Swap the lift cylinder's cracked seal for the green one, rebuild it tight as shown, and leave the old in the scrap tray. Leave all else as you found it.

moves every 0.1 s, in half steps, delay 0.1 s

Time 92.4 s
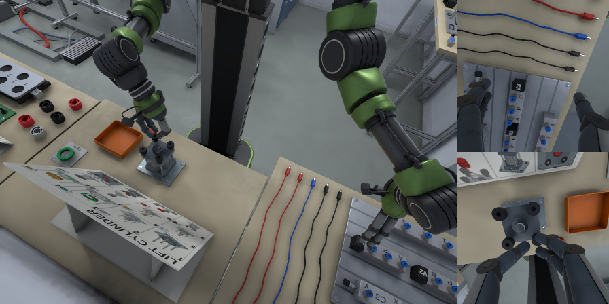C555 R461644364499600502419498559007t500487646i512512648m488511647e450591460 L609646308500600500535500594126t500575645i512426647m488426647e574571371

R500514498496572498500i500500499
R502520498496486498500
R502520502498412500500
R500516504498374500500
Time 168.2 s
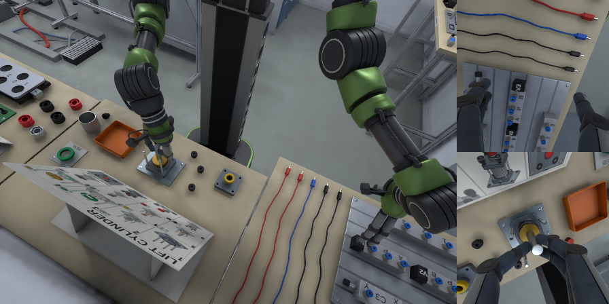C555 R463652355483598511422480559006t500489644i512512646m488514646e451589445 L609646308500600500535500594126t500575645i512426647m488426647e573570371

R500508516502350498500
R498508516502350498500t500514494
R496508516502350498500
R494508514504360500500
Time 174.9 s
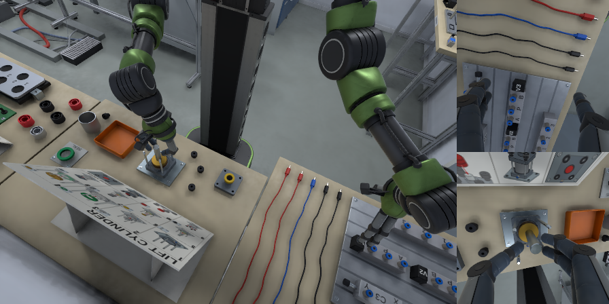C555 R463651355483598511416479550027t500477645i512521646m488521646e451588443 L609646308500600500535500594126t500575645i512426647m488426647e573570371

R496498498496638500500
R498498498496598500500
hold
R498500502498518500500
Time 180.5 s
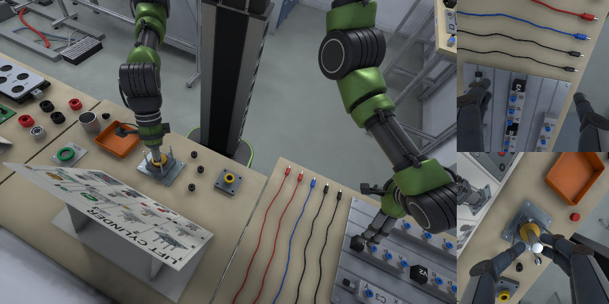C555 R462651354495598518474481595021t500481645i512518646m488519646e451589446 L609646308500600500535500594126t500575645i512426647m488426647e573570371

Rt500504500i500495500m500496500
Rt500504500i500495500m500496500
R498498502t500504500i500501500m500496500
Rt500504500m500501500
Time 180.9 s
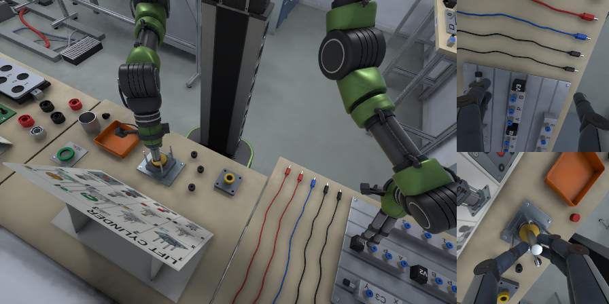C555 R462652354495598518474481595011t500486645i512514647m488515646e451589447 L609646308500600500535500594126t500575645i512426647m488426647e573570371

R500500502500474500500t500502499i500496499m500498499
R504504504502426500500t500508496i500490497m500492497
R506506508500384500500t500510495i500488496m500489496
R508506510500362500500t500510495
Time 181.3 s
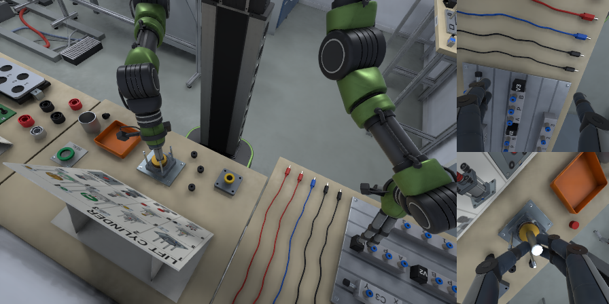C555 R462652354490598517452480585008t500488644i512513646m488514646e451589446 L609646308500600500535500594126t500575645i512426647m488426647e573570371

R508506512500354498500t500511495i500490496m500489496
R506504512500352498500t500513494i500489495m500488495
R504504514502352498500t500514494i500487495m500487495
R504504514502352498500
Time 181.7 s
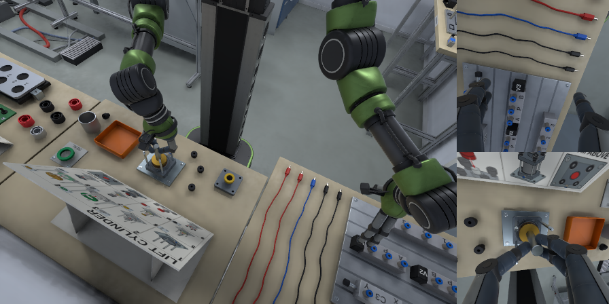C555 R463652355480598503404480520006t500489643i512512646m488513646e451588443 L609646308500600500535500594126t500575645i512426647m488426647e573570371

R502504516502352498500t500513494
R500504514502350500500
R498504514504378500500
R498504512504424500500
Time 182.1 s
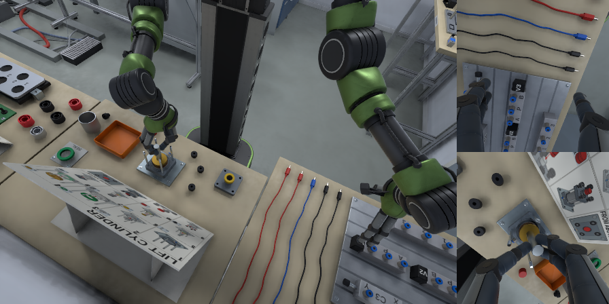C555 R463652356484598486423479439006t500489643i512512646m488513646e451587440 L609646308500600500535500594126t500575645i512426647m488426647e573570371

R500504508
hold
hold
hold
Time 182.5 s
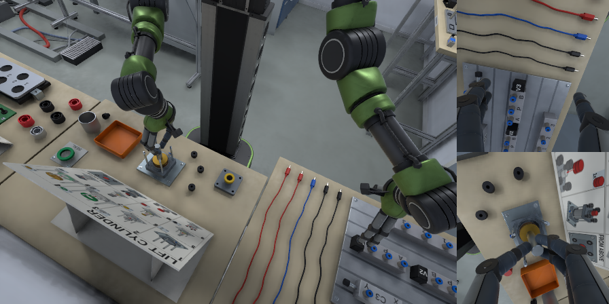C555 R463652357488598484439481423006t500489643i512512646m488513646e452587438 L609646308500600500535500594126t500575645i512426647m488426647e573570371

R496502502t500509496i500490496m500490496
R494498500t500503499i500497499m500496499
Rt500499500i500501500m500501500
R496496500500508500500t500498500i500502500m500502500
R498494498500550500500t500498500i500504500m500504500
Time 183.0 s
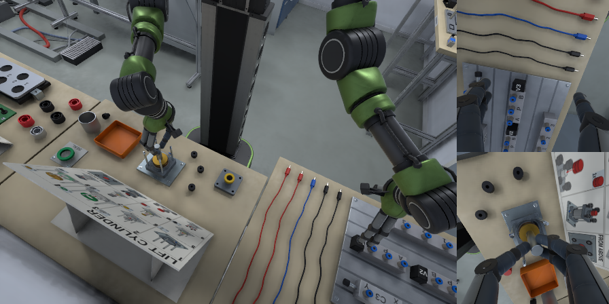C555 R463652356488598485439481423009t500487644i512513646m488514646e452587437 L609646308500600500535500594126t500575645i512426647m488426647e573570371

R500492496500596500500t500497500i500505500m500504500
R500494496500630500500t500493500i500507500m500506500
R500496496500644500500t500491501
R500498496500648500500
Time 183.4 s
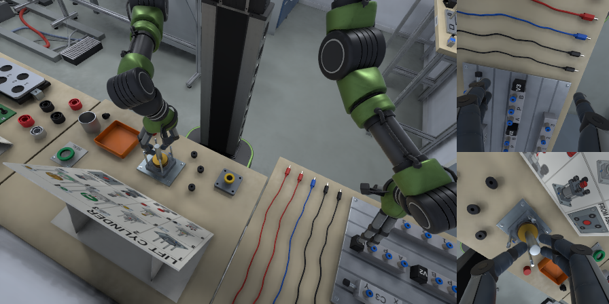C555 R463651355481598494408480466020t500481644i512519646m488519646e451587439 L609646308500600500535500594126t500575645i512426647m488426647e573570371

R500498498498648500500t500497501
R498500498498648500500
R496498496498648500500t500501500
R496500498498648500500t500501500
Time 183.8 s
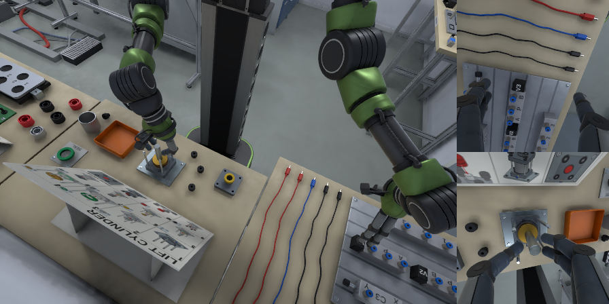C555 R463651355482598511416479550027t500477645i512521646m488521646e451588443 L609646308500600500535500594126t500575645i512426647m488426647e573570371

R496498498496638500500
R498498498496598500500
hold
hold
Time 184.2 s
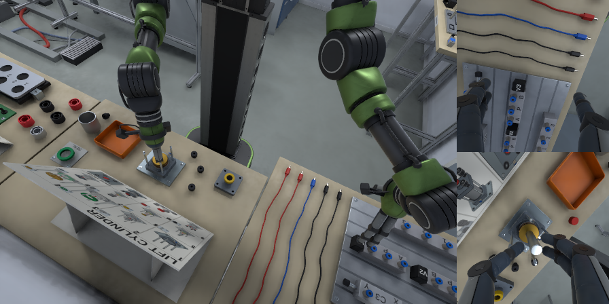C555 R462651354494598519470480593026t500478645i512521646m488522646e451589446 L609646308500600500535500594126t500575645i512426647m488426647e573570371

hold
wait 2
R500502504t500504500i500496500m500496500
hold
Rt500504500i500496500
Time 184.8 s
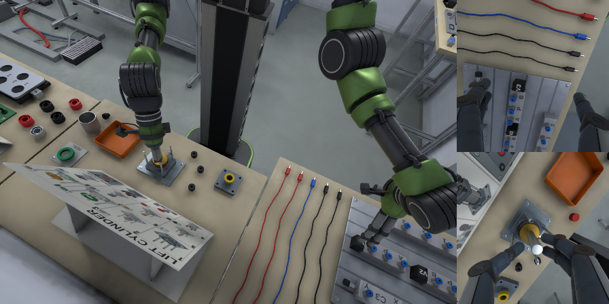C555 R462651354494598519473480594025t500479645i512520646m488521646e451589447 L609646308500600500535500594126t500575645i512426647m488426647e573570371

R500500504498500498500t500504500i500496500m500496500
Rt500504500i500496500
Rt500504500i500496500m500496500
Rt500504500i500496500m500496500
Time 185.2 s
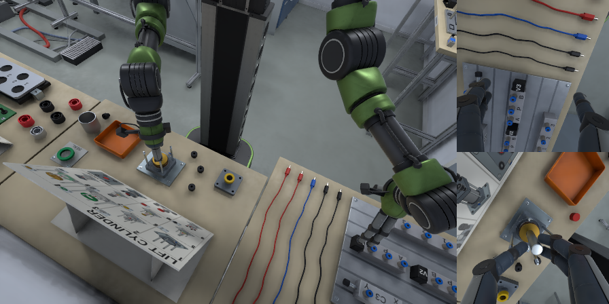C555 R463651354495598518473481594015t500484645i512516646m488516646e451589447 L609646308500600500535500594126t500575645i512426647m488426647e573570371

R498500502500492500500t500504500i500501500m500496500
R502502504500452500500t500502499i500498499m500499499
R504506506500406500500t500508496i500492497m500494497
R506506508500372500500t500511495i500489496m500491497
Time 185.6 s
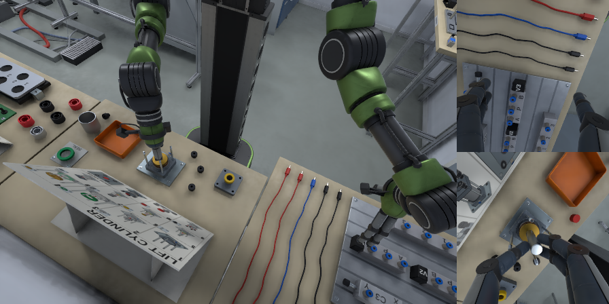C555 R463651354494598518466481592010t500487645i512515647m488514646e451589447 L609646308500600500535500594126t500575645i512426647m488426647e573570371

R504506508500358500500t500511495m500492497
R504504510500352500500t500512495i500489496m500491497
R502504512500352498500t500514494i500488495m500489496
R500504514502352498500i500487495
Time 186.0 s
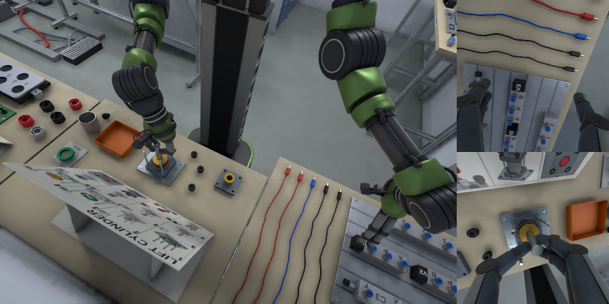C555 R463652355482598508411480541007t500489644i512513646m488513645e451588444 L609646308500600500535500594126t500575645i512426647m488426647e573570371

R498504514502352498500t500514494
R496504514502352500500
R496504514502360500500
R498504512504400500500
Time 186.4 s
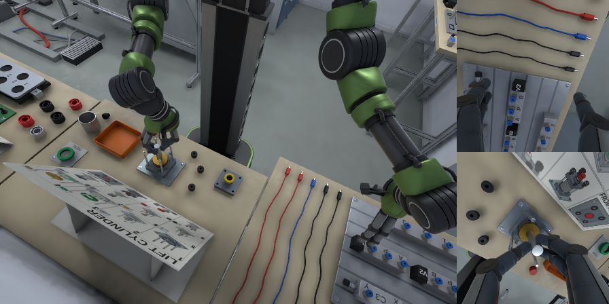C555 R463652356482598490412480457006t500489644i512513646m488513645e451588440 L609646308500600500535500594126t500575645i512426647m488426647e573570371

R498504508
hold
hold
hold
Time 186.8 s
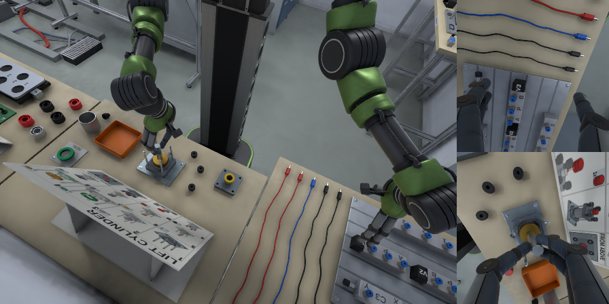C555 R463652357488598485438481424006t500489644i512513646m488513646e452587438 L609646308500600500535500594126t500575645i512426647m488426647e573570371

R496502502t500510496i500490496m500491497
R494498500500500500500t500503499i500496499m500497499
R494496500t500499500i500501500m500501500
R496496500500508500500t500498500i500502500m500502500
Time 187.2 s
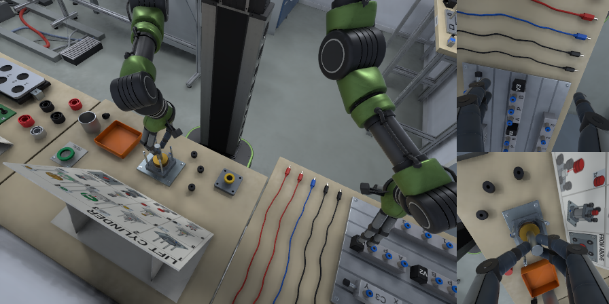C555 R463652357489598485439481423008t500488644i512513646m488513646e452587437 L609646308500600500535500594126t500575645i512426647m488426647e573570371

R498494498500550502500t500498500i500503500m500503500
R500494496500596502500t500497500i500504500m500504500
R500494496500630500500t500493500i500506500m500507500
R502496498500644500500t500491500m500505500
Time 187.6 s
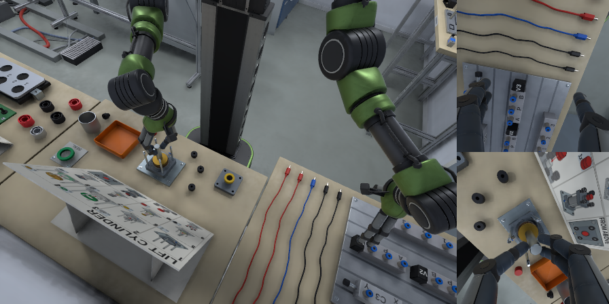C555 R463651356483598490417480448016t500484645i512517646m488517646e452587438 L609646308500600500535500594126t500575645i512426647m488426647e573570371

R500498496498648498500t500493501m500503501
R500500496498648498500t500497501i500502500
R498498496498648498500
R496498498498648500500t500501500
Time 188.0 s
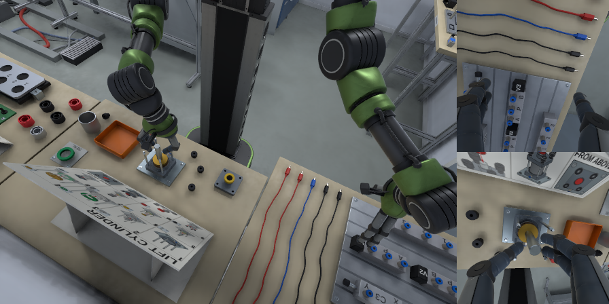C555 R463651355482598507407480530027t500477645i512521646m488521647e451588443 L609646308500600500535500594126t500575645i512426647m488426647e573570371

R494498498498648500500
R496500498498638500500
R498498498496598500500
hold
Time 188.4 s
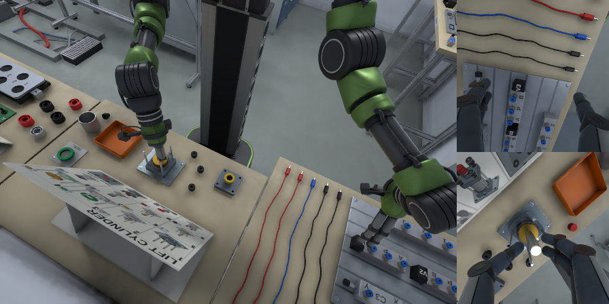C555 R462651354493598518461480590027t500477645i512521646m488521647e451589446 L609646308500600500535500594126t500575645i512426647m488426647e573570371

R498498502498518500500
hold
hold
hold
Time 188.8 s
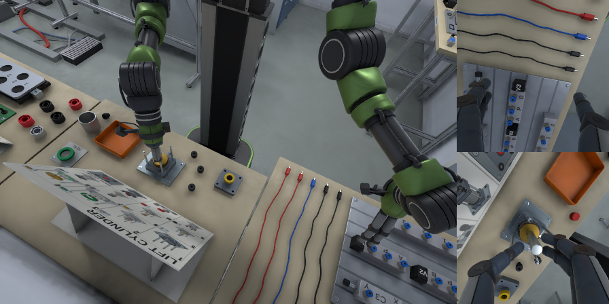C555 R462651354495598518474481595027t500478645i512521646m488521647e451589447 L609646308500600500535500594126t500575645i512426647m488426647e573570371

R500500504t500505500i500496500m500495500
R502502504
Ri500496500m500495500
R500500502t500505500i500496500m500494500
Ri500496500m500495500
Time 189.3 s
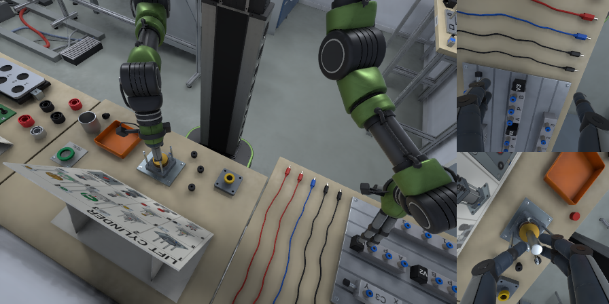C555 R463651354495598518474481595017t500482645i512517646m488516647e451589447 L609646308500600500535500594126t500575645i512426647m488426647e573570371

Rt500505500i500496500m500494500
Rt500505500i500495500m500500499
R500500502500492500500t500499500i500495500
R502502504502450502500t500505497i500496498m500492497
R504506506502404502500t500511495i500493496m500487496
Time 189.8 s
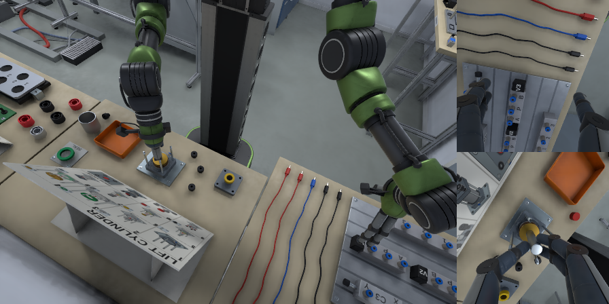C555 R463651354495598518473481595011t500486646i512514647m488515647e451589447 L609646308500600500535500594126t500575645i512426647m488426647e573570371

R506506508500370500500t500513495i500492496
R506506510500356498500t500512495i500492497m500489496
R504504512500352498500t500513494i500490496m500487495
R502504512500352498500t500514493i500489495m500486494
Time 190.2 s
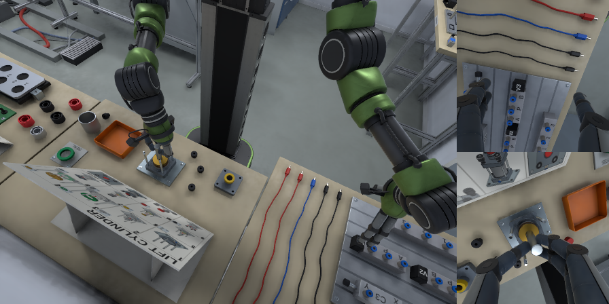C555 R463652355483598512422480559007t500488644i512513646m488512646e451589445 L609646308500600500535500594126t500575645i512426647m488426647e573570371

R500504514502352498500t500515493i500488495m500485494
R498504514502352498500
R496504514502352498500
R494504514502360500500
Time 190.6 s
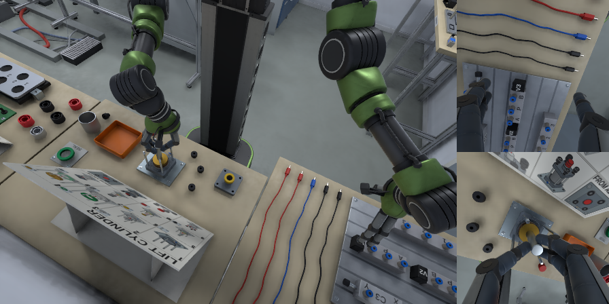C555 R464652356480598494405480477006t500489644i512513646m488512646e451588441 L609646308500600500535500594126t500575645i512426647m488426647e573570371

R496504512504400500500
hold
R498504506504482500500
hold
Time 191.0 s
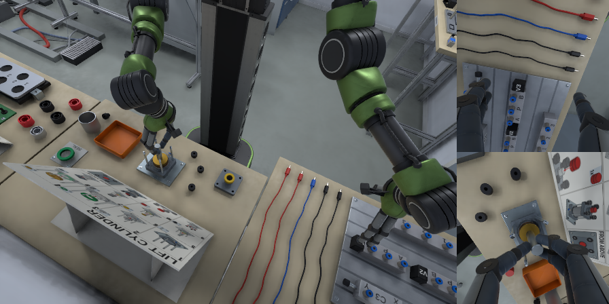C555 R463652357488598484437480425006t500489644i512513646m488512646e452587438 L609646308500600500535500594126t500575645i512426647m488426647e573570371

hold
hold
R498502504t500507497i500493497m500493497
R496500500t500501500i500499500m500499500
R496498500t500498500i500501500m500501500
